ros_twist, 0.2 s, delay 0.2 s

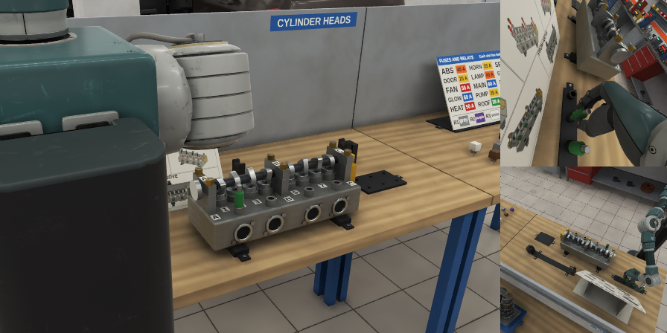R 601 -189 66, 1 1 -100, -43 -90 -1, 13, tips 15 32 125, 24 60 126, 7 60 126, -10 40 62, -21 40 56. Base. Camera -388 34 640, 79 -45 -42, -49 -87 3

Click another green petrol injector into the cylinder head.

twist: {linear: {x: -0.001, y: -0.006, z: 0.202}, angular: {x: 0.00, y: 0.00, z: 0.05}}
gripper: {position: 0.000}
thumb: {thumb_x: 0.000, thumb_y: 0.000, thumb_z: 0.000}
index: {index_x: 0.000, index_y: 0.000, index_z: 0.000}
middle: {middle_x: 0.000, middle_y: 0.000, middle_z: 0.000}
ring: {ring_x: 0.000, ring_y: 0.002, ring_z: -0.007}
little: {little_x: -0.002, little_y: 0.000, little_z: -0.005}
cmd_vel: {linear: {x: 0.000, y: 0.000}, angular: {z: 0.00}}
